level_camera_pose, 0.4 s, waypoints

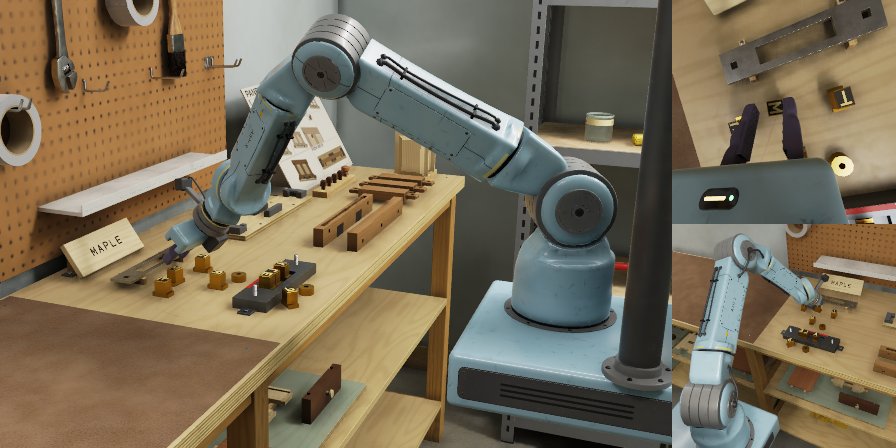R -274 493 1496, -61 72 33, 48 0 88, 29. Base. Camera 551, 0 28 96, 100 -1 0
R432623624439572533548500588029 B500500500

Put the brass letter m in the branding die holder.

R431630623439573532547500588029
